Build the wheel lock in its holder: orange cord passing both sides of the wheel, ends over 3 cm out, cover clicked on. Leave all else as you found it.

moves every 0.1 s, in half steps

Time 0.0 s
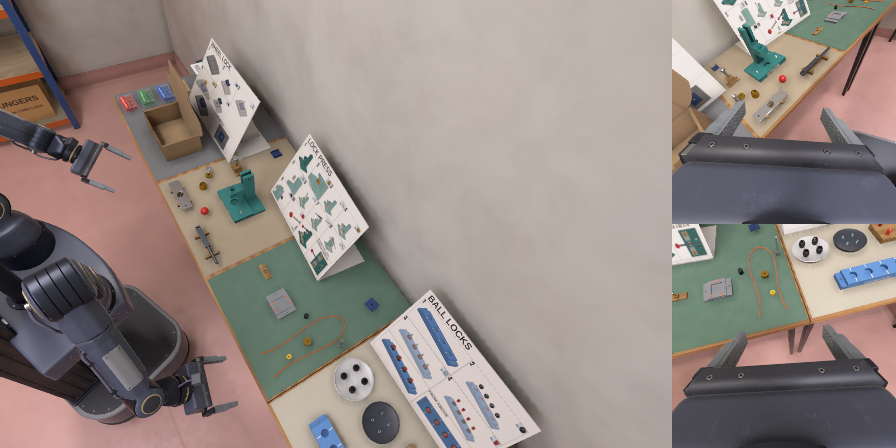C557 R460786300568568528538500408110e394681318 L353772455585553493475528408110e266676437

R498498500 L498500500
B503502502
B512508506
B523515511
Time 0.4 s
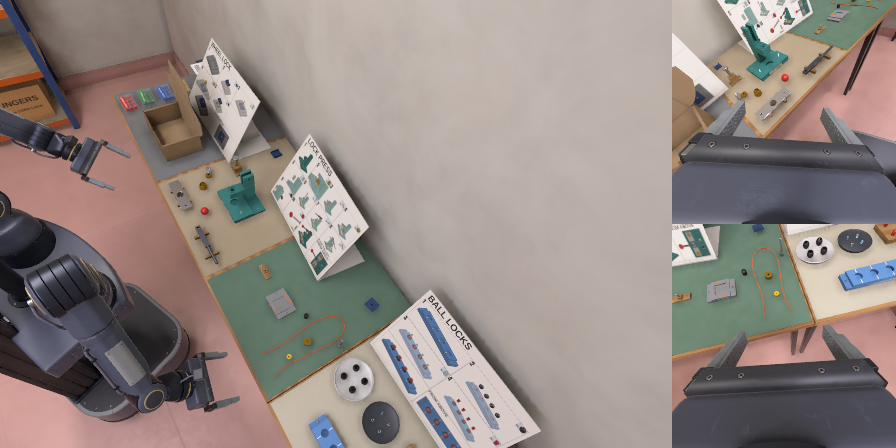C557 R461786305568567529539500408110e394681321 L352772459585553494476529407110e265676439

B534522516
B542528521
B548533524
B551534525
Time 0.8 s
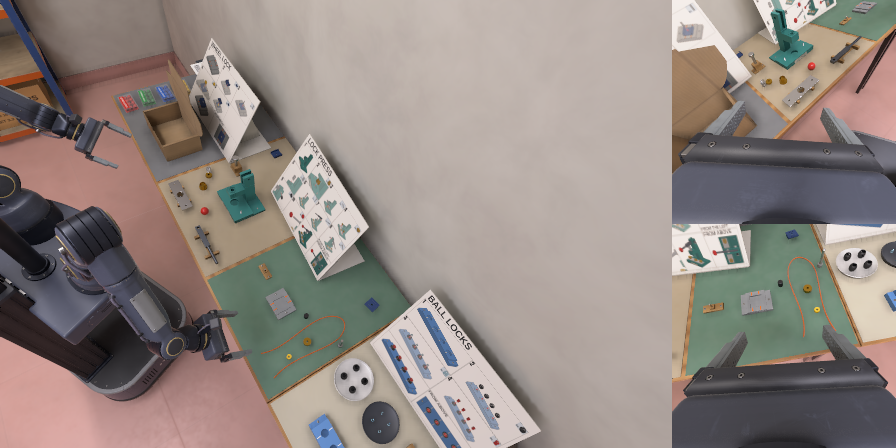C557 R465786338566567533545500411110e397681346 L347772484585553499482528406110e261676456

B552535526
B547532524
B543529522
B535523517
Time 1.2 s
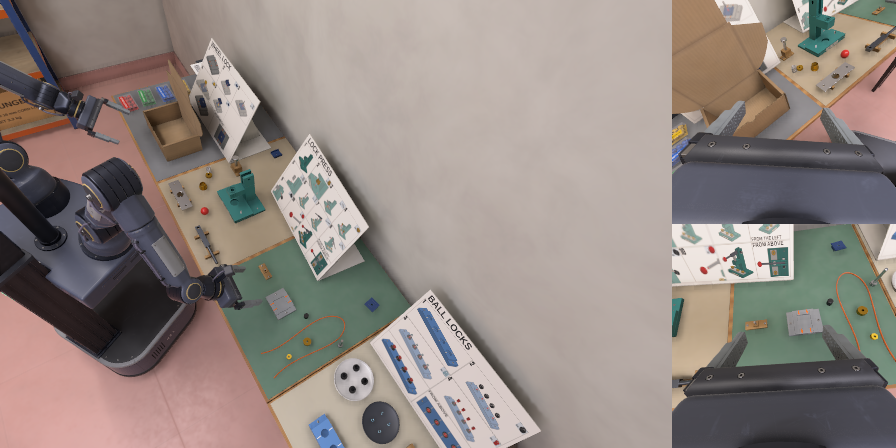C557 R467786372564568537551500414110e398681377 L339772510585553505488528405110e256676477

R499500494 L499496494 B526516512
B513508506
hold
hold
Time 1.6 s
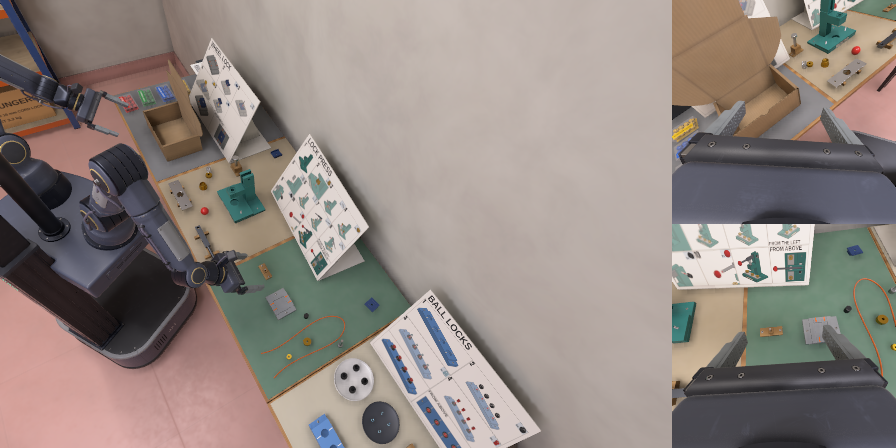C557 R467786380563568538552500415110e399681387 L337772516585553506490528405110e253676484

hold
hold
hold
hold
R498496500500500500460
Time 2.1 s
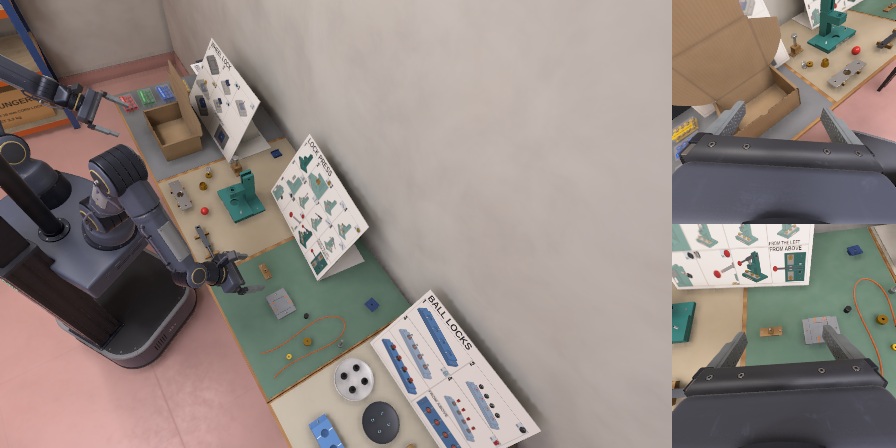C557 R467786380563568538552500415110e399681387 L337772516585553506490528405110e253676484

R500486508498496500460
R500472520498490500460
R500450537496484501460
R501432551494478501466
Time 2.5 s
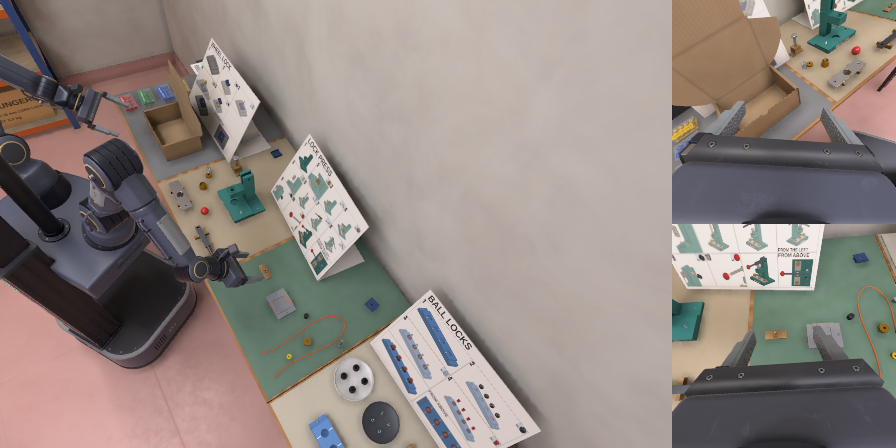C557 R467780385560569541558498418076e395678391 L337772516585553506490528405110e253676484

R500430566492474502500
R502440575492472502500
R502460587492470502500
R503478600490470502500
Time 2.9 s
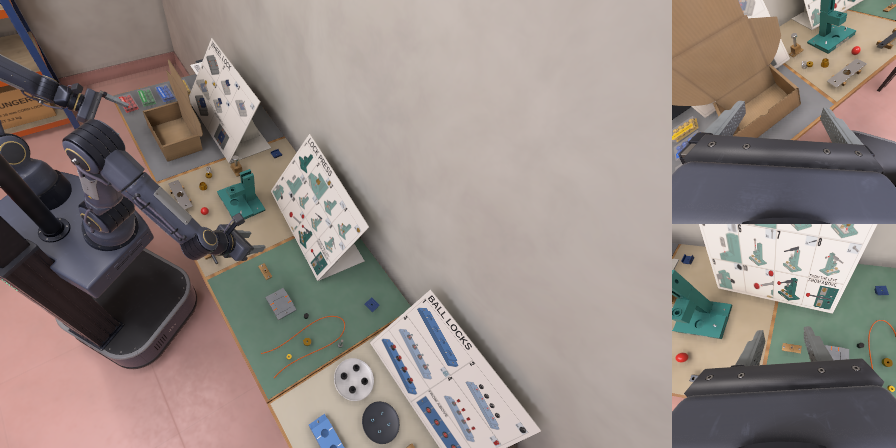C557 R468768401550572548573495432056e385673397 L337772516585553506490528405110e253676484

R504492607490470502500
R504496607492472502500
R504498607493472504500
R503498610492470502500
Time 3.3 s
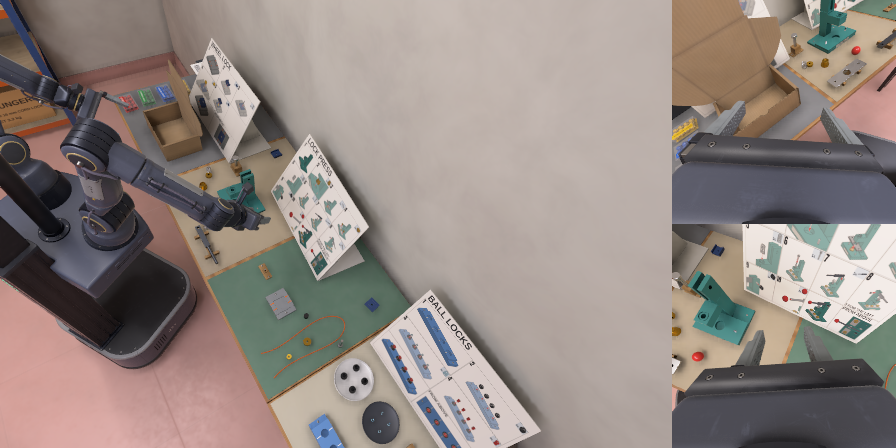C557 R468767424537576553586492450056e385673397 L337772516585553506490528405110e253676484

R502500606492470502500
R503500610492470502500
R504498607492472502500
R502498606492472502500
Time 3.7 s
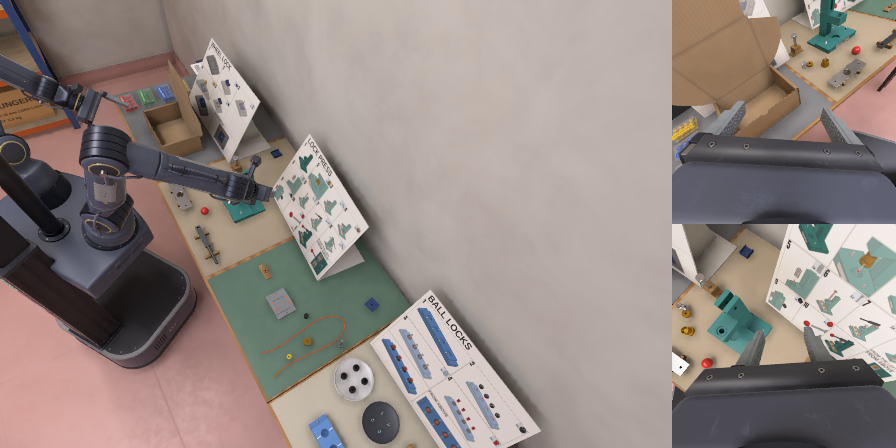C557 R469767447525580554595491470056e393676395 L337772516585553506490528405110e253676484

R502498606492472502500
R502498608492470502500e566532511
R502498606492472502500
R504498605492472502500
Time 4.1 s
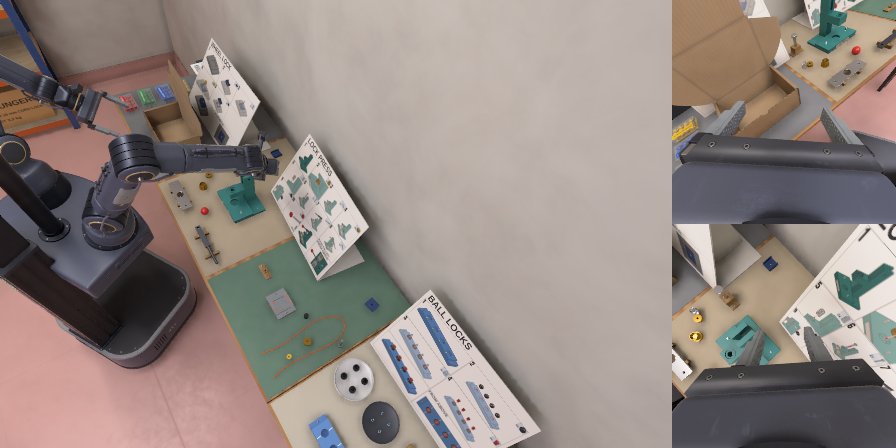C557 R470767470512584553599491492056e406683398 L337772516585553506490528405110e253676484

R502498608492470502500
R502498606492470502500
R502498606492472502500
R503500604492472502500
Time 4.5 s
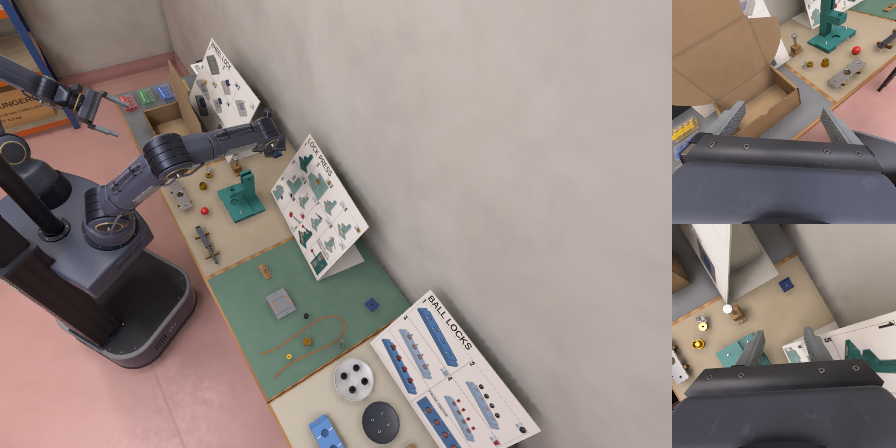C557 R471767494499587549599493514056e419692411 L337772516585553507490528405110e253676484

R502504598494472501500
R501508594494472501500
R502522577494476501500
R501536565494478501500
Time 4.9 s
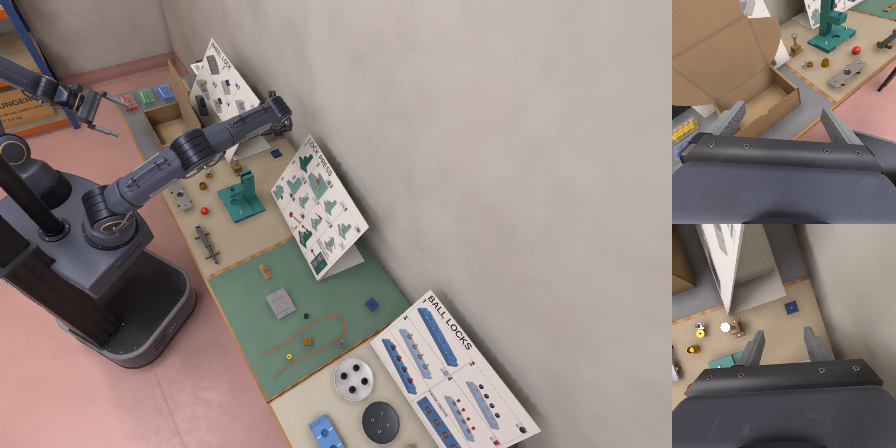C557 R471770513488590543594496534056e428705429 L337772516585553507490528405110e253676484

R501550551494480499500e526572564
R499556545494480501500e519576561
R500558537496480501500
R501552533496482501500
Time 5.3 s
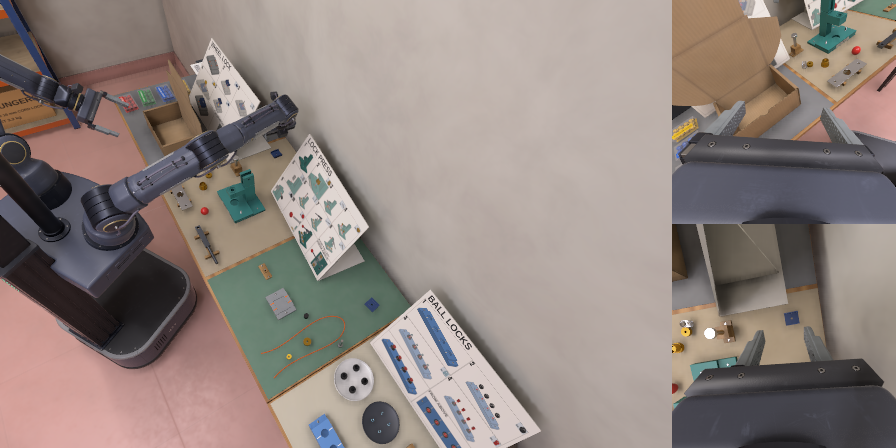C557 R471782523481591536588499548056e431720443 L337772516585553506490528405110e253676484

R499538525496488501500
R497524517498492500500
R499508506500496498500
hold
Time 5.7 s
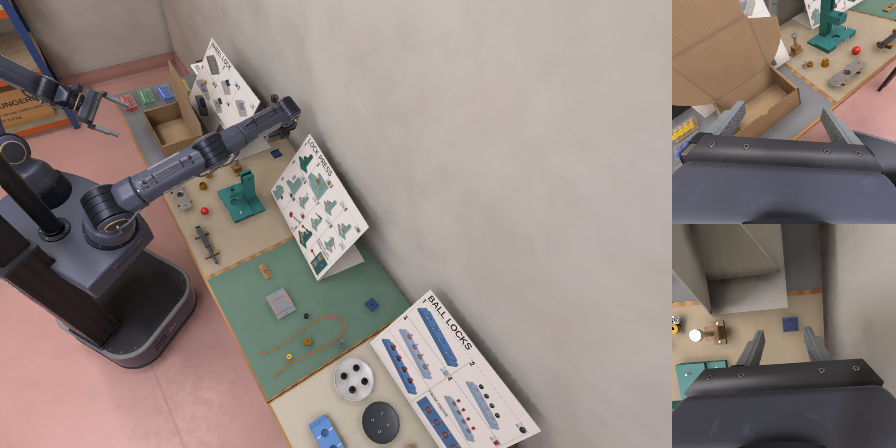C557 R472788527479592533584500554056e431729450 L337772516585553506490528405110e253676484

R498498500
hold
hold
hold
R497496496
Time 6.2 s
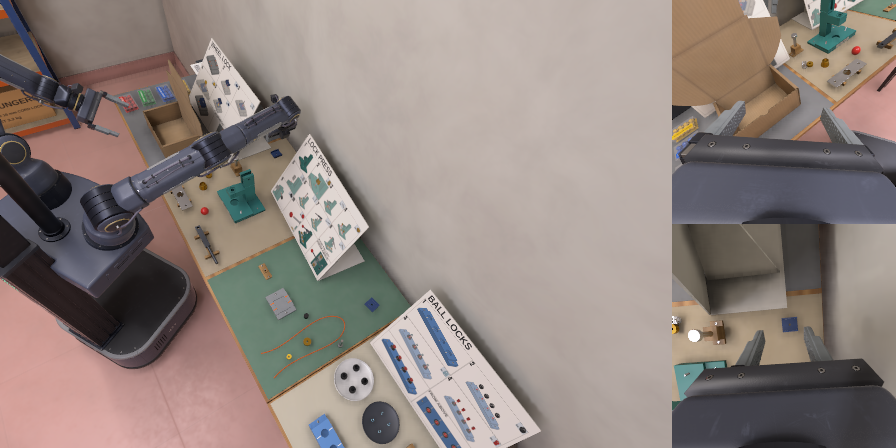C557 R472788528479592533584500554056e431729451 L337772516585553506490528405110e253676484

R495496497
hold
hold
hold
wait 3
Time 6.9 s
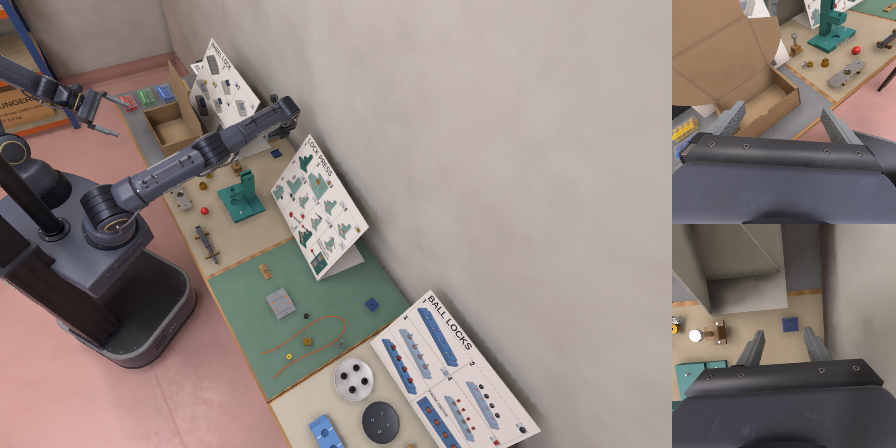C557 R471788527479592533584500554056e431728450 L337772516585553506490528405110e253676484

R502510500498500498500
R507528503495498497500
R509550506495498497500
R511564506495498497500
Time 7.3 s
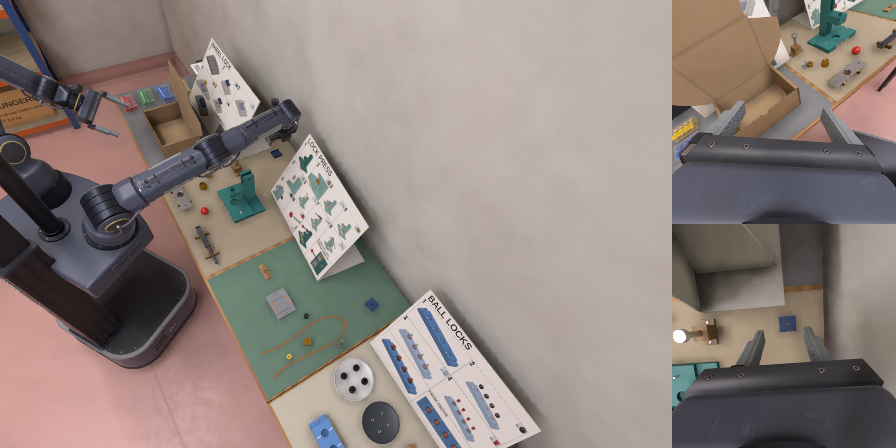C557 R473796529480593530584500555056e430734454 L337772516585553506490528405110e253676484

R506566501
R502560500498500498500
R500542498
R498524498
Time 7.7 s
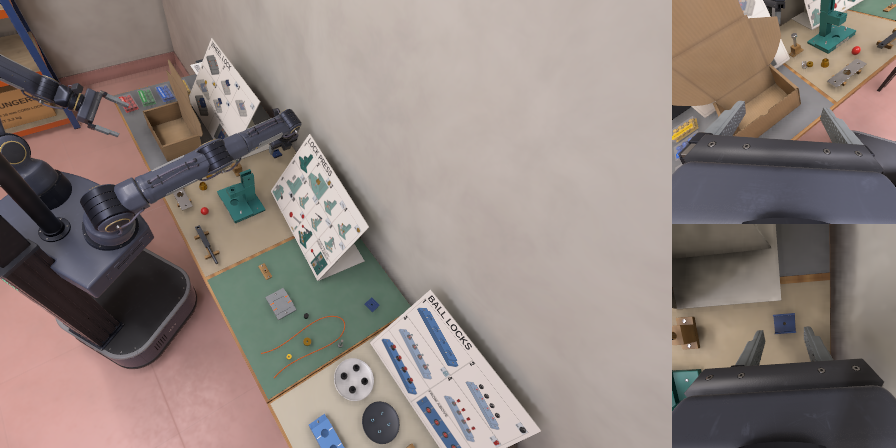C557 R474807529481594528583501555056e430742457 L337772516585553506490528405110e253676484

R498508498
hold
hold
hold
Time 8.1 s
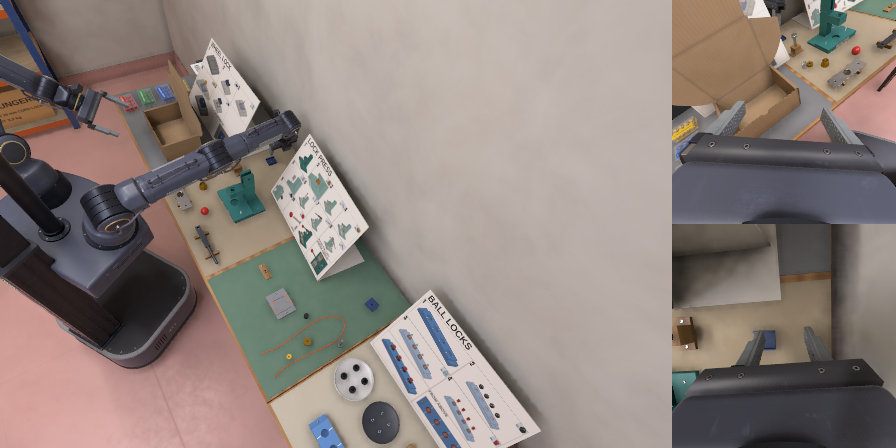C557 R474808529481594528583500555056e430743457 L337772516585553506490528405110e253676484

hold
hold
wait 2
R490498480502502500500
R482500461502506500500
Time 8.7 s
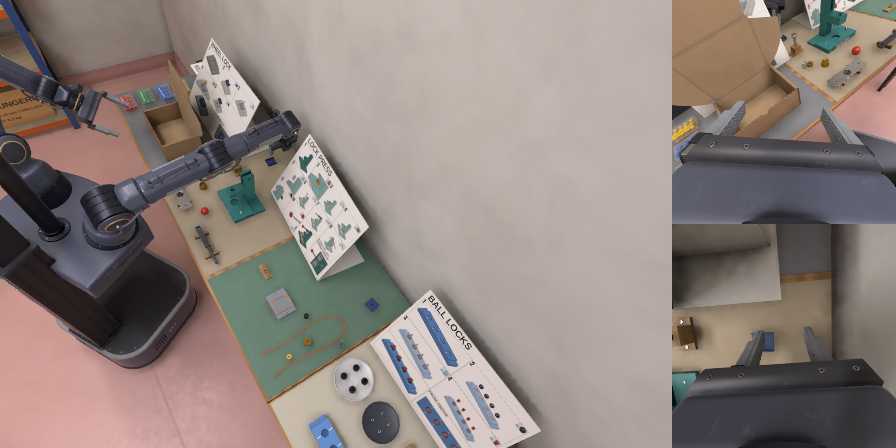C557 R473808528481594529584500555056e431740454 L337772516585553506490528405110e253676484

R477506450500506500500
R474522454500504500500
R481528467500504500500
R490524482
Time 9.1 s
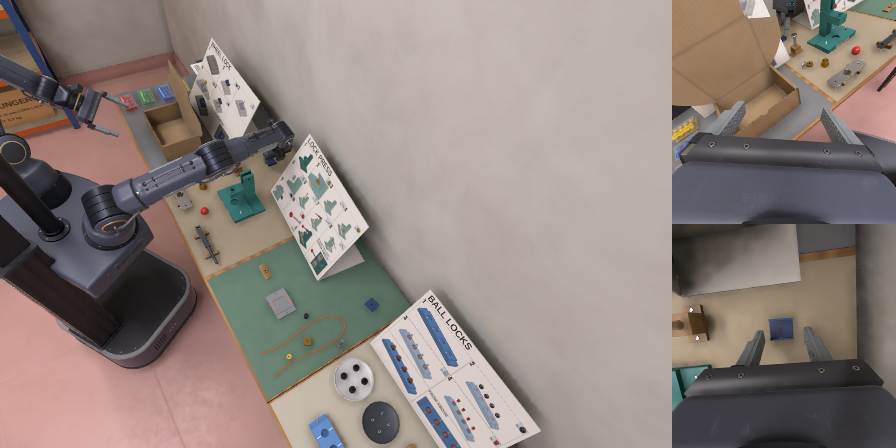C557 R469812519482594530586500551056e435729443 L337772516585553506490528405110e253676484

R496514493
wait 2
R498498500500500500460
R498498500500500500460
R498498498500500500460
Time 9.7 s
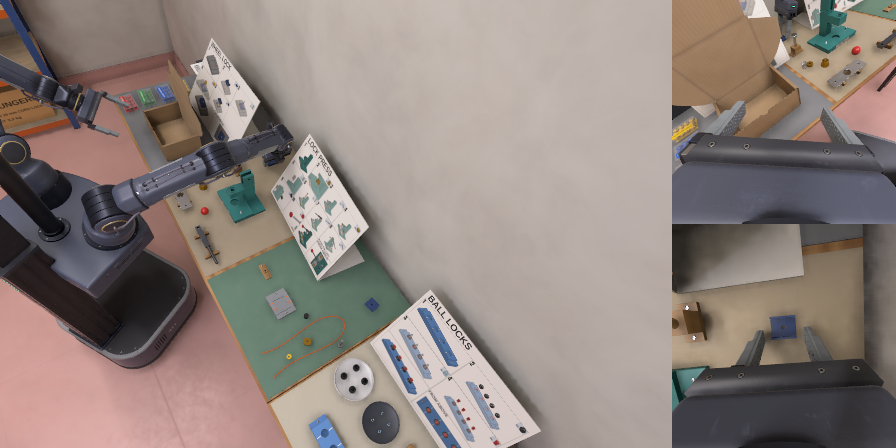C557 R469814518482594530586500551056e435729443 L337772516585553506490528405110e253676484

hold
hold
R500498500500500498460
hold
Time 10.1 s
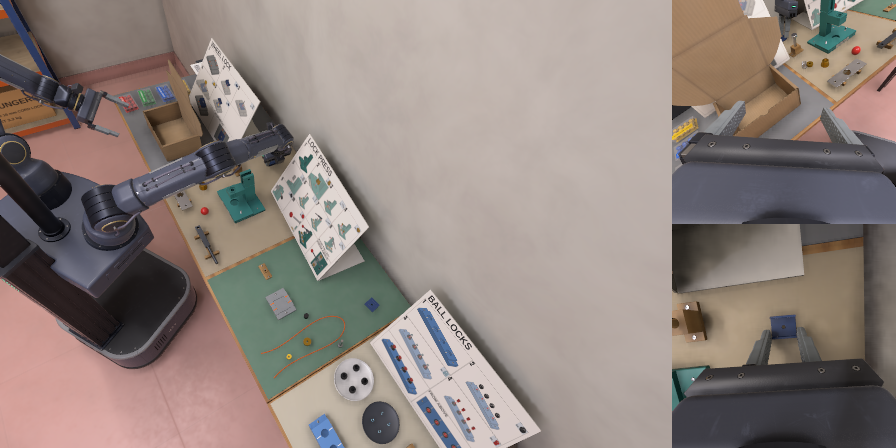C557 R469814518483594530586500551037e435729443 L337772516585553506490528405110e253676484

R498498498
hold
hold
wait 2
R500490498
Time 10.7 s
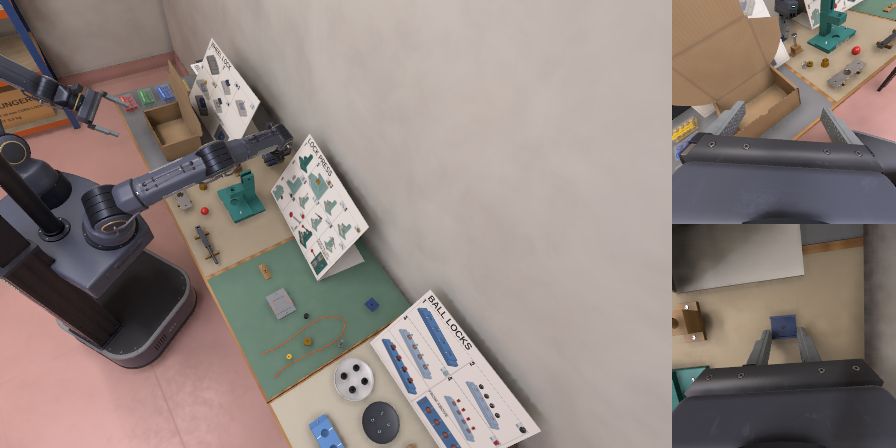C557 R469814518483594529586500551037e435729443 L337772516585553506490528405110e253676484

R500480498
R495460495
R488442492
R478424490e489452478
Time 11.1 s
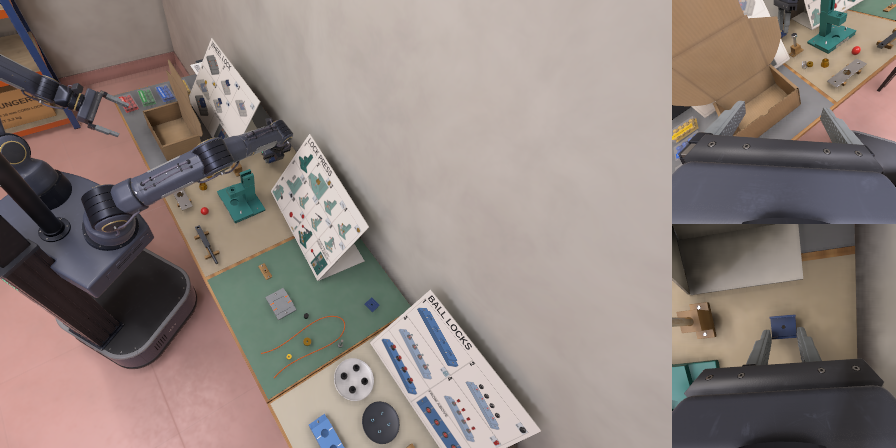C557 R468807517483594530586499551037e434724441 L337772516585553506490528405110e253676484

R467414489
R455414481
R441418474500498502500
R431432463
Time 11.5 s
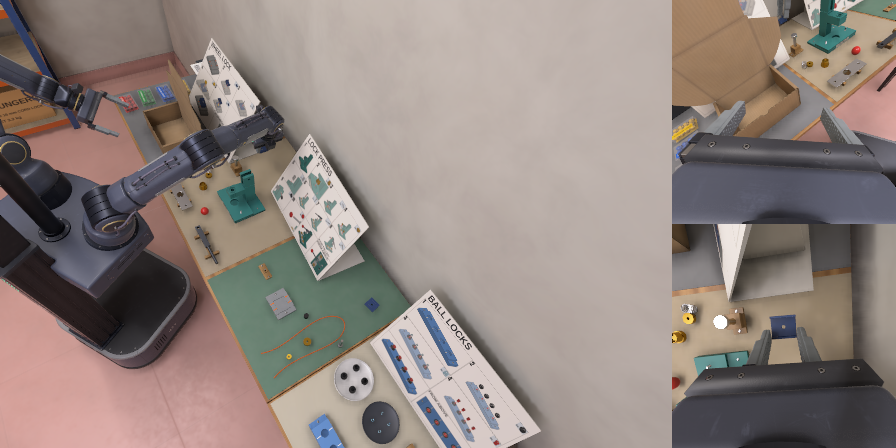C557 R459789513483594530586499551037e429709433 L337772516585553506490528405110e253676484

R424446459
R415462455
R410476454
R406488452e459448451
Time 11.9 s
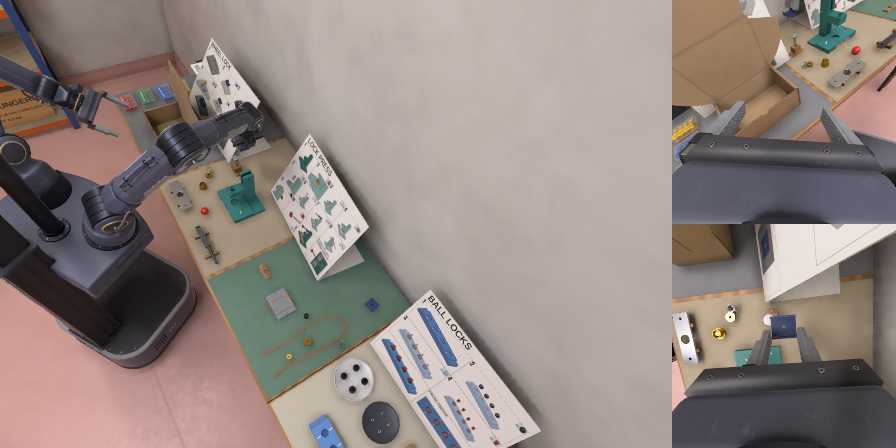C557 R442781504483594530586499552037e420694422 L337772516585553506490528405110e253676484

R406496452e460456455
R404498453e457460460
R402498453e453462463
R407498454e454466465
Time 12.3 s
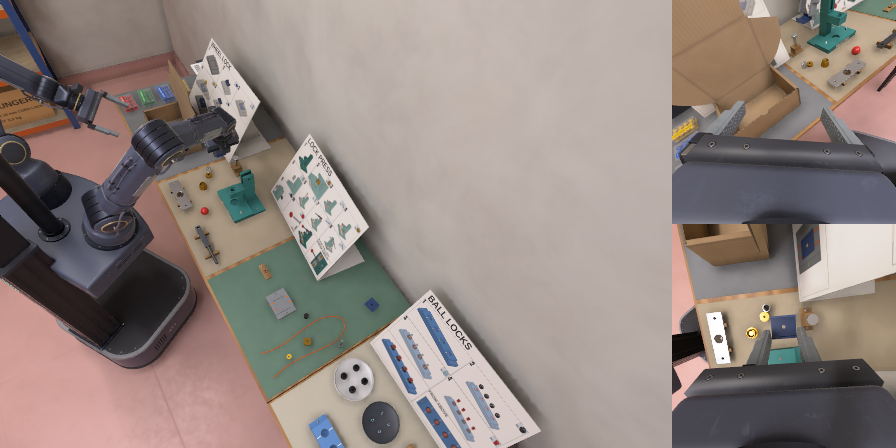C557 R422780494483594530586500552037e410685413 L337772516585553506490528405110e253676484

R416498459
R436498469
R461498480
R481500490
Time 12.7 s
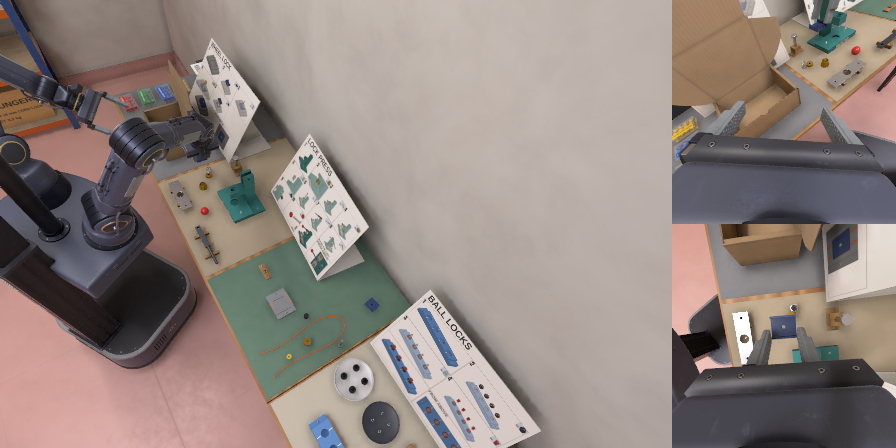C557 R408780487482594530586500552037e403680407 L337772516585553506490528405110e253676484

hold
hold
hold
B500498499
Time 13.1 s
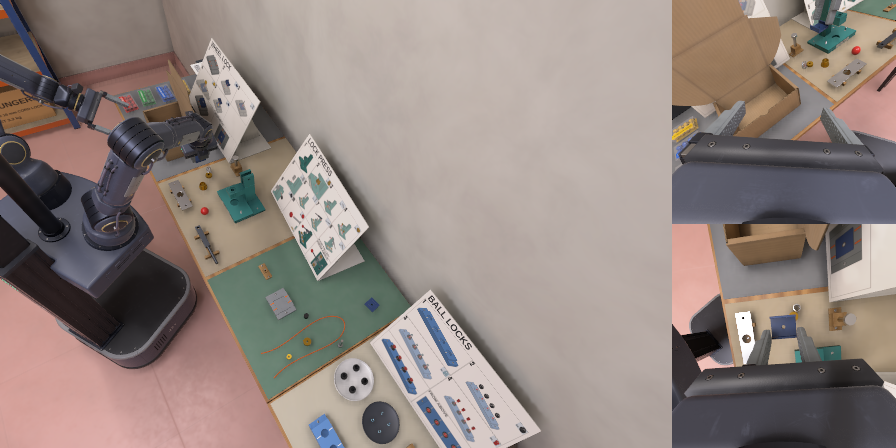C557 R408780487482594530586500552037e403680407 L337772516585553506490528405110e253676484

B498493496
B496486492
B493478488
B491470483
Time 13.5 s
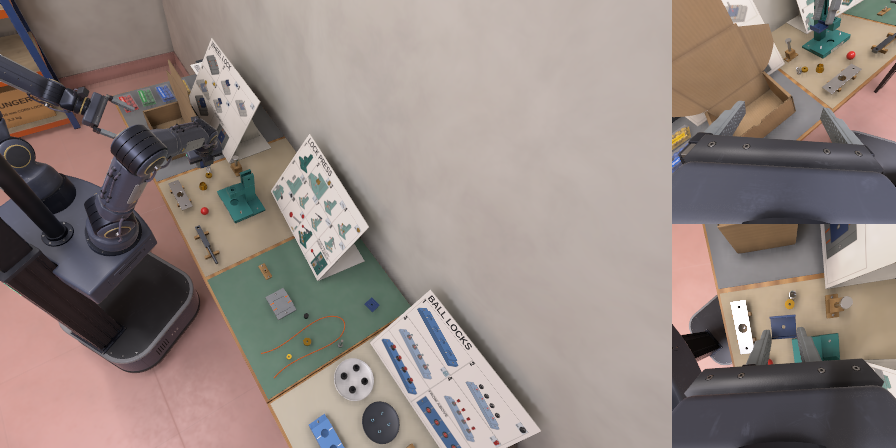C557 R415780479483594530587500549037e407680401 L345772510585553504487528405110e259676481

B489463479
B487457476
B484450472
B482446469
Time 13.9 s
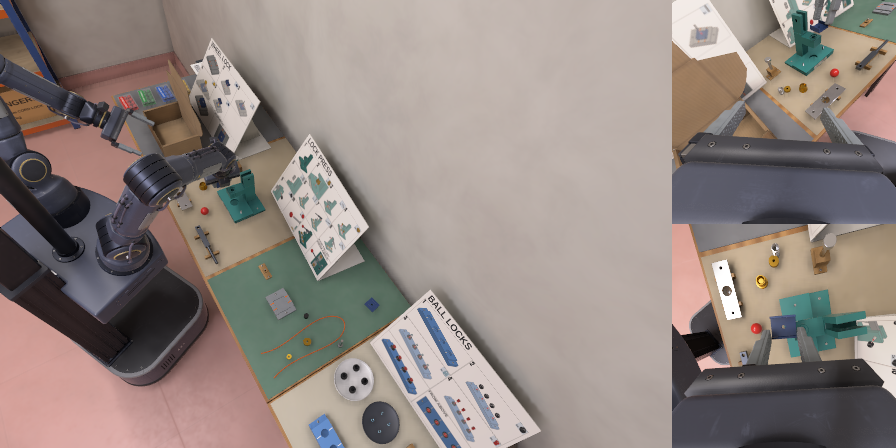C557 R433780457486594531591500542037e418680381 L366772493585553497480528406110e277676471

B481441466
B481439465
B479433462
B478434462
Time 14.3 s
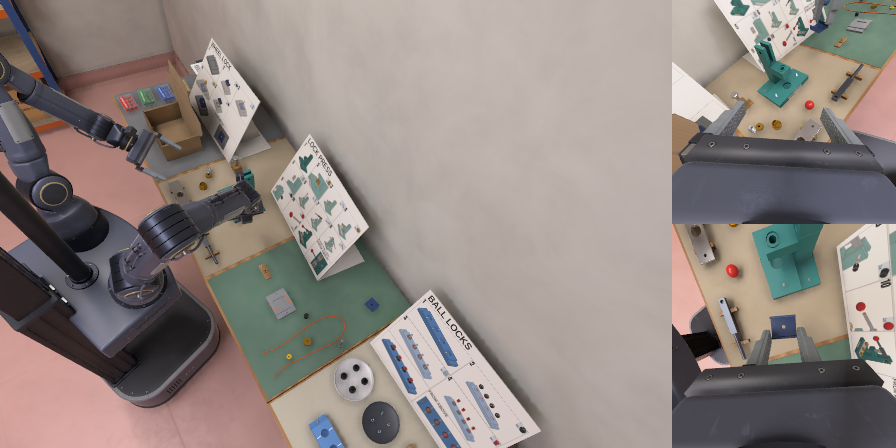C557 R457781423489594532595500533037e433680351 L394772466584553488470528409110e301676455

B477430461
B478432462
B477431461
B478433461
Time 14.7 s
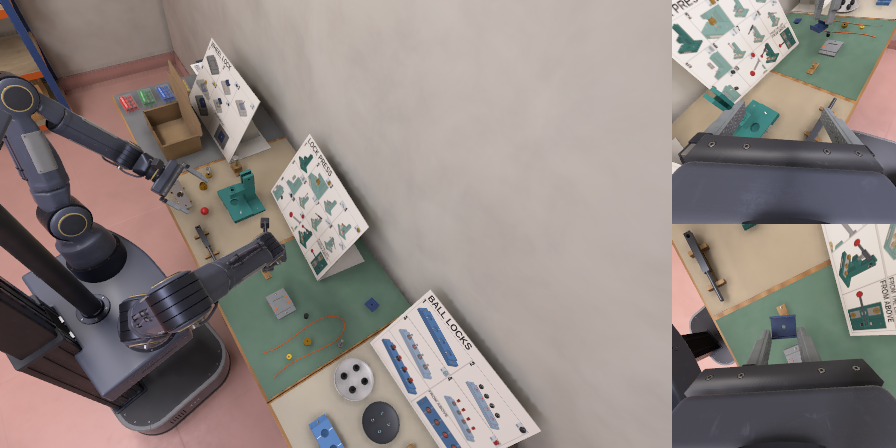C557 R477781383493594534598500522037e446680314 L420772434582553479459528413110e327676433

B479435462
B480438465
B481442468
B484448471
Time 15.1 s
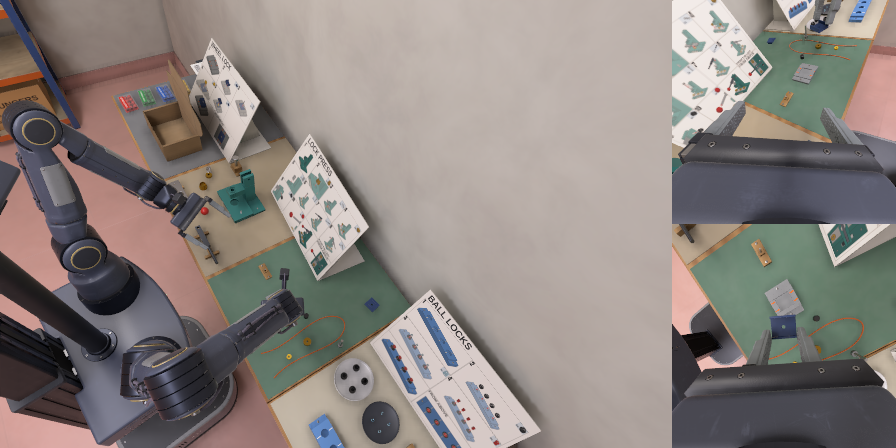C557 R492781346496594535599500511037e453680280 L440772403580553471451528418110e348676411

B486454473
B487459476
B489465480
B492472485
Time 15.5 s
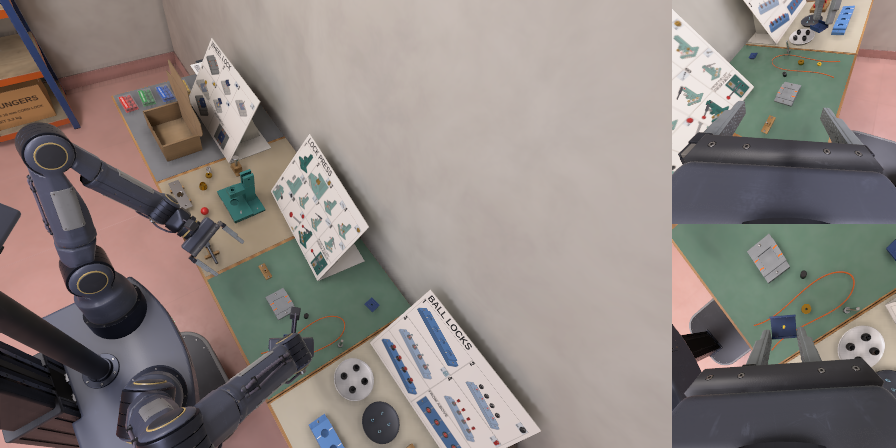C557 R499781322498594535600500505037e456680257 L451772382577553465445528421110e361676395

B494480489
B496488493
hold
hold
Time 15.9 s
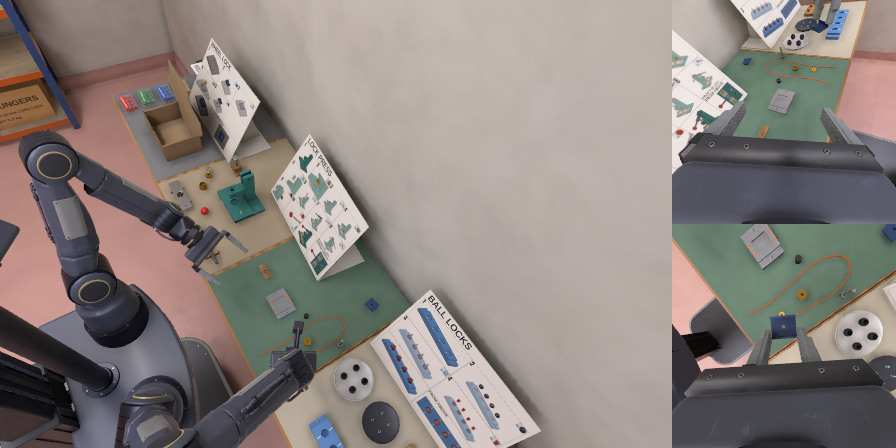C557 R500781316499594535600500503037e457680249 L453772376577553464444528422110e365676390

hold
hold
hold
R496506511500496500500
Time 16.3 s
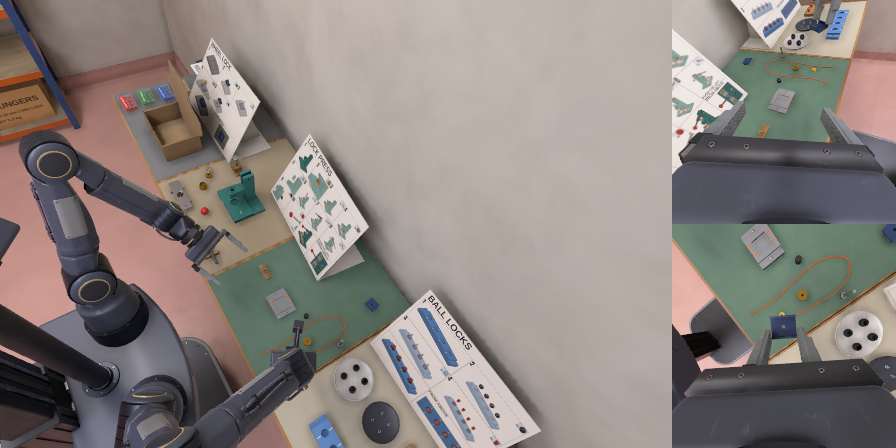C557 R500781316499594535600500503037e457680249 L453772377577553464444528422110e364676390

R493516526500490500500
R491530547500482500500
R489540564500478500500
R486550579500474500500
